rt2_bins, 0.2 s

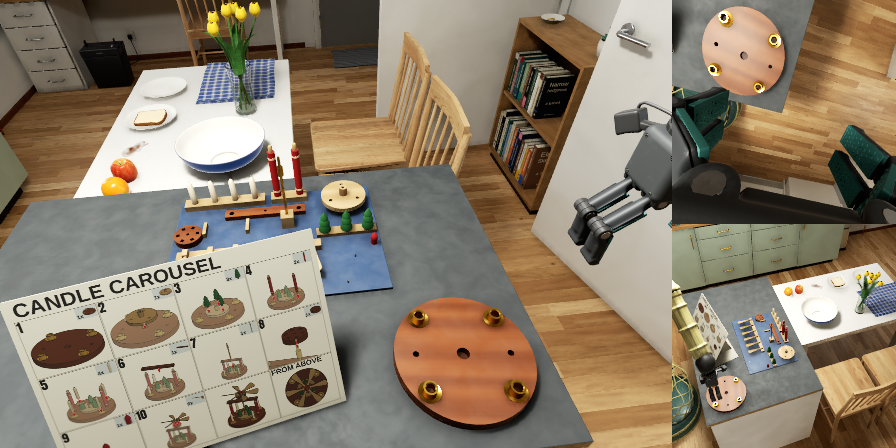R 471 -574 333, 2 -1 -100, 1 -100 1, 112. Base. Camera 158 -214 698, 73 -3 -69, -8 -100 -4

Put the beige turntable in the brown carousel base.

0 151 127 119 124 123 129 0 128 128 128
